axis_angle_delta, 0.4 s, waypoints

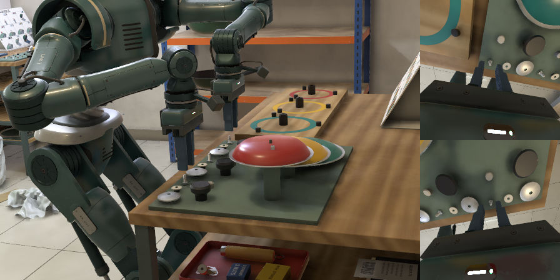R 366 -326 58, 0 0 -100, 0 -100 0, 26. L 366 -25 60, 0 0 -100, 1 -100 0, 26. Base. Camera 869 -1471 461, -35 90 -28, 94 35 -6

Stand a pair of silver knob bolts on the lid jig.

right position: 0.0 -0.1 -2.7
left position: 0.0 -0.2 -2.9; rotation: -0.42 -0.25 -0.87 0.1
base: 0.0 0.0 0.0
